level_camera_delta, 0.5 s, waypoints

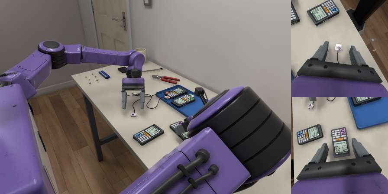R 134 475 587, -32 74 59, 88 0 47, 76. L -75 474 740, -5 80 -60, -100 0 9, 68. Camera 1299, -2 50 86, 100 4 0

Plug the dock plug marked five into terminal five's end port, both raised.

R500506501501501501500 L500506498500500500469
